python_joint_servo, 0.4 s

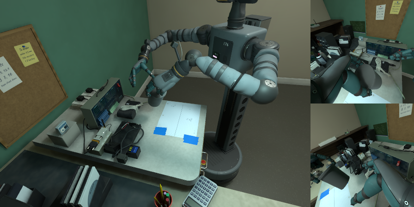R joints 64 71 -68 102 -64 31 -151, 498 -157 1010, 0 84 -55, 100 0 0, 96, tips 15 -12 123, 21 105 124, 4 106 126, -13 107 121, -27 101 104. L joints 81 40 -68 108 63 -68 78, 503 16 1043, 0 -51 -86, -100 0 0, 77, tips 14 0 125, 24 -92 126, 6 -92 125, -10 -43 56, -22 -42 51. Torso joints 714. Camera 774 586 1455, -32 -72 -61, -88 46 -8
right.servo_j([1.114, 1.241, -1.189, 1.775, -1.113, 0.532, -2.635])
right.gripper.move(0.096)
right.move_thumb(0.015, -0.012, 0.123)
right.move_index(0.021, 0.105, 0.124)
right.move_middle(0.004, 0.106, 0.126)
right.move_ring(-0.013, 0.107, 0.121)
right.move_little(-0.027, 0.101, 0.104)
left.servo_j([1.421, 0.694, -1.193, 1.880, 1.107, -1.181, 1.359])
left.gripper.move(0.077)
left.move_thumb(0.014, 0.000, 0.125)
left.move_index(0.024, -0.092, 0.126)
left.move_middle(0.006, -0.092, 0.125)
left.move_ring(-0.010, -0.043, 0.056)
left.move_little(-0.022, -0.042, 0.051)
torso.move(0.714)

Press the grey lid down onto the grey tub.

right.servo_j([1.106, 1.244, -1.181, 1.766, -1.095, 0.539, -2.657])
right.move_thumb(0.015, -0.013, 0.123)
right.move_index(0.021, 0.105, 0.125)
right.move_little(-0.028, 0.105, 0.102)
left.servo_j([1.480, 0.849, -1.215, 1.836, 1.209, -1.276, 1.105])
left.gripper.move(0.063)
left.move_thumb(0.017, -0.036, 0.122)
left.move_index(0.022, -0.074, 0.125)
left.move_middle(0.006, -0.073, 0.122)
left.move_little(-0.021, -0.041, 0.052)
torso.move(0.716)
